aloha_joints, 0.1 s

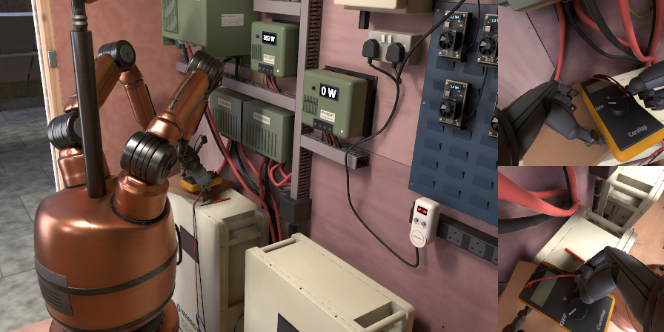R joints -22 55 9 122 78 -47 59, 437 15 67, 62 39 -68, -8 -83 -56, 0, tips 18 37 67, 14 44 106, 5 37 62, -8 34 55. L joints 6 44 -7 127 -46 -33 39, 452 95 70, -4 -54 -84, -100 7 0, 55, tips 11 9 103, 13 -81 106, 5 -37 63, -9 -34 56. Torso joints 75. Camera -716 -1110 754, 72 59 -36, 64 -77 2
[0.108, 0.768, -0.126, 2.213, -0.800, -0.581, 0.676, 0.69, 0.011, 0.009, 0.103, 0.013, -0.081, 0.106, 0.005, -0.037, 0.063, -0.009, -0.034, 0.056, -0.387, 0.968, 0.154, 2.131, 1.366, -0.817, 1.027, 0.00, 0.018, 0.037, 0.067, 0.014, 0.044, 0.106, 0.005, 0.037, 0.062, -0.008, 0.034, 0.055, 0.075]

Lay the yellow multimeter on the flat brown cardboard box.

[0.162, 0.752, -0.152, 2.203, -0.826, -0.600, 0.719, 0.50, 0.023, 0.007, 0.103, 0.017, -0.075, 0.107, 0.005, -0.036, 0.063, -0.009, -0.033, 0.056, -0.427, 1.027, 0.179, 2.012, 1.396, -0.794, 0.910, 0.00, 0.018, 0.037, 0.067, 0.018, 0.026, 0.098, 0.005, 0.036, 0.063, -0.008, 0.034, 0.056, 0.074]
